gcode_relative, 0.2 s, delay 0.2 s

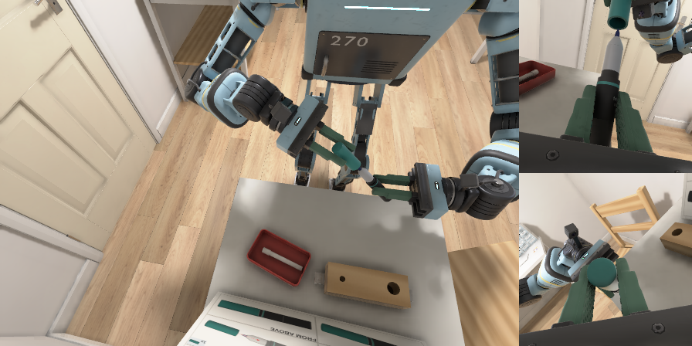R 476 -58 207, 37 90 -23, 82 -44 -38, 23. L 475 37 109, -1 -100 -3, -100 1 0, 22. Base. Camera 788 -142 614, -51 -15 -85, -18 98 -6

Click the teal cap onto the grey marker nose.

T1 G91 G1 X0.0 Y1.1 Z-0.8 A0.0 B0.0 C0.0 S0.2
T2 G91 G1 X0.0 Y0.0 Z0.0 A0.0 B0.0 C0.0 S0.0
